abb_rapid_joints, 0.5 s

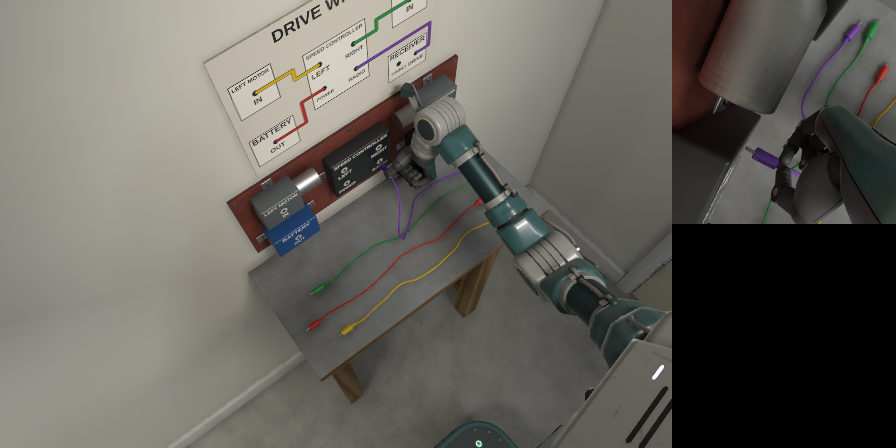R joints 39 19 -4 73 30 -100 103, 649 -221 147, 26 73 -63, -3 -65 -76, 0, tips 17 37 107, 19 52 109, 7 44 65, -10 43 58, -22 41 53. Torso joints 867. Base. Camera 180 146 1112, 42 -19 -89, -60 -79 -12
MoveAbsJ [39.2,18.6,-4.0,72.7,29.8,-100.2,103.0], vmax, fine, tool0;
g_MoveTo 0.0;
Set_thumb [16.6,36.9,106.9];
Set_index [19.3,52.4,108.5];
Set_middle [6.6,44.3,64.7];
Set_ring [-10.1,42.5,58.0];
Set_little [-21.5,41.2,52.7];
Set_torso [866.9];
Set_base [0.0,0.0,0.0];

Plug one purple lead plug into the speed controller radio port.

MoveAbsJ [40.1,18.9,-4.0,71.5,29.9,-100.1,102.5], vmax, fine, tool0;
Set_thumb [18.4,44.9,102.8];
Set_index [20.4,44.5,103.7];
Set_middle [6.6,45.3,62.6];
Set_ring [-10.1,42.5,55.9];
Set_little [-21.8,42.2,51.1];
Set_base [0.1,0.0,0.0];
